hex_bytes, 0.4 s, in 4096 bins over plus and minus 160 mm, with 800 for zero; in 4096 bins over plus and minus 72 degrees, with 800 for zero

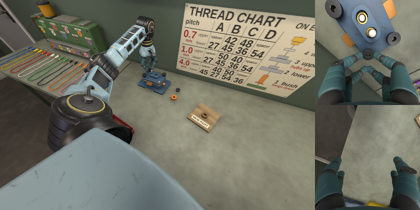R 407 245 -36, -1 100 -1, -4 1 100, 112, tips 19 -66 131, 19 66 131, -19 66 131, -19 -66 131. L -56 432 627, 0 100 0, -90 0 -44, 20, tips 19 19 131, 19 -17 131, -19 -6 130, -19 5 130. Base. Head 47 52. Camera 515, 0 79 61, 100 0 0

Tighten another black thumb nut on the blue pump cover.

8008008008008008000008008008008008008008008008008008008008027DD7FC8008028BAF787FF7A27C380088E78F80087E78380078478C800800800800800
